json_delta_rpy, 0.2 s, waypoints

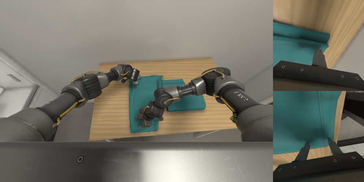R 322 -17 43, -5 37 -93, -99 -12 0, 60. L 678 9 44, 50 -6 -86, 86 13 49, 0. Base. Head 0 58. Camera 120 0 756, 53 0 -85, 0 -100 0

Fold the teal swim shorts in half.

{"right": {"position": {"x": -2.0, "y": -8.9, "z": 14.9}, "rotation": {"roll": -0.5, "pitch": -0.5, "yaw": -0.5}}, "left": {"position": {"x": -16.6, "y": 2.2, "z": 18.9}, "rotation": {"roll": -1.0, "pitch": 1.0, "yaw": -0.5}, "grip": 0.14}}
